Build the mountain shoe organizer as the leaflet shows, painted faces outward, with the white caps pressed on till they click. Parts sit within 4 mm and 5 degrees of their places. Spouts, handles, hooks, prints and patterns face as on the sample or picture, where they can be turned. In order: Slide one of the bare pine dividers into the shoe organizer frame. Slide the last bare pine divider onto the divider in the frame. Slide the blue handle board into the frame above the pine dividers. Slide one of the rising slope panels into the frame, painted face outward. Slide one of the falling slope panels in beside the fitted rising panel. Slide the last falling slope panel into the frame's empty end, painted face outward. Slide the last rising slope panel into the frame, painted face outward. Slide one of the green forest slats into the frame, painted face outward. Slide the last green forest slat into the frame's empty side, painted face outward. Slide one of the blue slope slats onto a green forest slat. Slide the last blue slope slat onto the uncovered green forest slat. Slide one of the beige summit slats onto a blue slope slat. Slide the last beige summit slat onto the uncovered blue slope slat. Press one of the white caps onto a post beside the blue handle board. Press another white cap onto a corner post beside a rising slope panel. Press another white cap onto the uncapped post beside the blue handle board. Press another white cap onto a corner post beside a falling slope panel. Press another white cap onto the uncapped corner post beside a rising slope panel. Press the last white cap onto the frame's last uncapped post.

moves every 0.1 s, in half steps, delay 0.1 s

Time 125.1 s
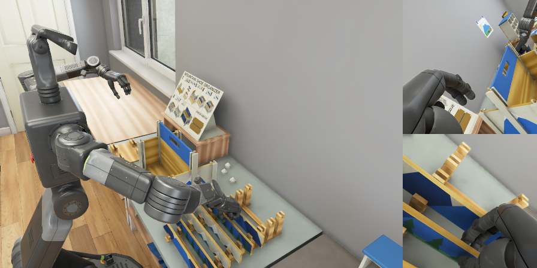C529 R532704453500600500585500553004t515537624i524555625m506556625r490540562l479540556e483614380 L404628586544587477424550541060t515491624i524416625m506416625r490460566l479461560e298612577

Rt502517494m500493497r500500497l500500498
Rt502516494m500494497l500500498
Ri498490496l501498500
hold
Rl501499501
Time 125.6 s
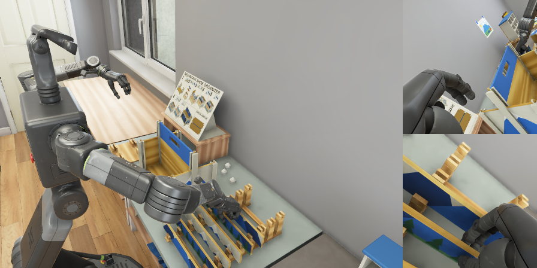C529 R532704453500600500584500553004t515536624i524555626m506556624r491540559l479538554e483614380 L404628586544587477424550541060t515491624i524416625m506416625r490460566l479461560e298612577

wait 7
R501486498
R501470498
R500440500
R497416501e487466476
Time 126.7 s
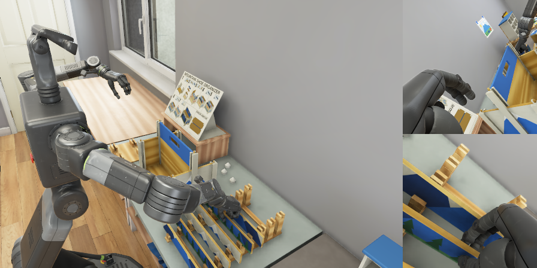C529 R532702453500600500585500553004t515536624i524555626m506556624r491540559l480538554e482613379 L404628586544587477424550541060t515491624i524416625m506416625r490460566l479461560e298612577

R494392506e484460472
R490382506e481460473 Le500504500
R488380509e480464474
R487378511
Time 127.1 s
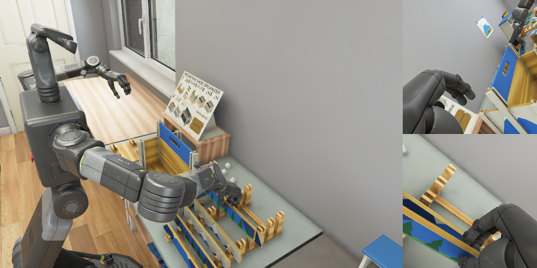C529 R531684453500600500585500553004t515537624i524555625m506556625r491540559l480538554e479606374 L404628586544587477424550541060t515491624i524416625m506416625r490460566l479461560e298612577

R487378511500500500500
R487378511
R488380509
R487380511
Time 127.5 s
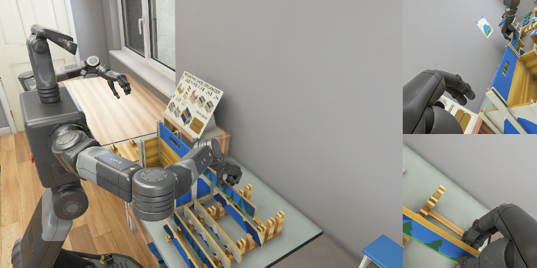C529 R528660455500600500585500553004t515537624i524555625m506556625r491540559l480538554e476601370 L404628586544587477424550541060t515491624i524416625m506416625r490460566l479461560e298613577

R481382517e498464503
R469390526
R447418543500500500500
R424452557
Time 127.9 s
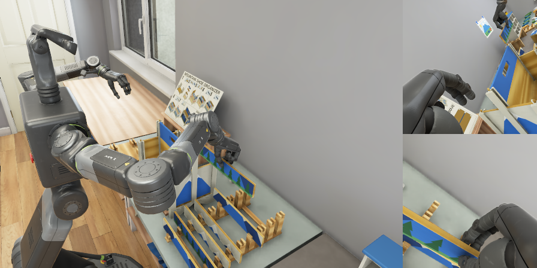C529 R524638458500600500585499553004t515537624i524555625m506556625r491540559l480538554e476594371 L404628586544587477424550541060t515491624i524416625m506416625r490460566l479461560e298613577

R410482570503500499500
R406498572e522468546
R406514572e525464556
R408526569
